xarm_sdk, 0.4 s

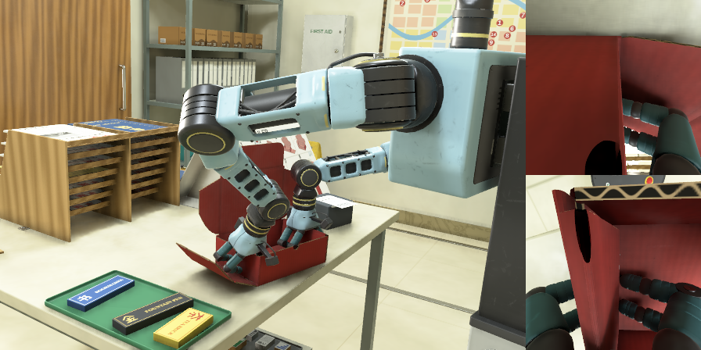R 463 -91 -4, 0 -2 -100, 4 100 -2, 15, tips 19 -16 108, 19 15 106, -19 13 107, -19 -16 109. L 482 132 15, 48 -2 -88, 5 100 0, 0, tips 19 6 108, 19 -7 108, -19 -6 106, -19 6 107. Base. Camera -336 911 516, 67 -70 -23, -72 -70 5
right.set_servo_cartesian([463.0, -91.3, -4.0, -178.6, 0.3, 177.5])
right.set_gripper_position(112)
right.move_thumb(18.6, -16.4, 108.3)
right.move_index(18.6, 14.6, 106.3)
right.move_middle(-18.6, 13.1, 107.4)
right.move_ring(-18.6, -16.0, 108.6)
left.set_servo_cartesian([482.3, 131.6, 15.5, 179.8, 28.7, 177.3])
left.set_gripper_position(0)
left.move_thumb(18.5, 6.0, 107.8)
left.move_index(18.6, -6.6, 107.5)
left.move_middle(-18.6, -5.8, 106.3)
left.move_ring(-18.6, 6.5, 106.9)
base.move(0.0, 0.0, 0.0)

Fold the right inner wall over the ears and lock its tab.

right.set_servo_cartesian([462.4, -91.9, -0.9, -180.0, 0.0, 177.4])
right.set_gripper_position(100)
right.move_thumb(18.6, -14.6, 107.2)
right.move_index(18.6, 14.9, 106.6)
right.move_middle(-18.6, 11.9, 106.9)
right.move_ring(-18.6, -12.6, 106.2)
left.set_servo_cartesian([481.7, 131.1, 15.9, 179.8, 29.2, 177.3])
left.move_thumb(18.5, -3.6, 100.9)
left.move_index(18.6, 8.5, 94.7)
left.move_middle(-18.6, 10.1, 87.2)
left.move_ring(-18.6, -9.4, 91.3)
base.move(-0.1, 0.1, 0.0)
